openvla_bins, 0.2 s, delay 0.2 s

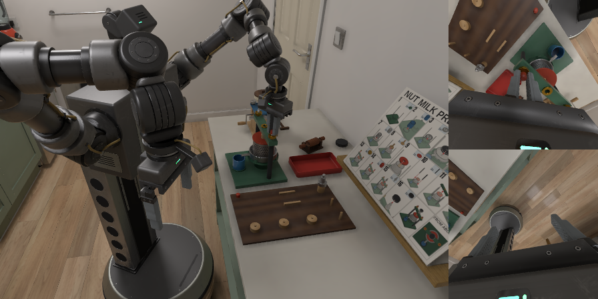R -103 104 602, 2 83 56, -37 53 -77, 110. L 167 -66 1043, 2 83 56, -65 -42 63, 14. Base. Camera 768, -2 -83 -56

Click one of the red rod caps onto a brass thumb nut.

128 128 128 128 128 128 255 128 128 128 128 128 128 62 128 128 128
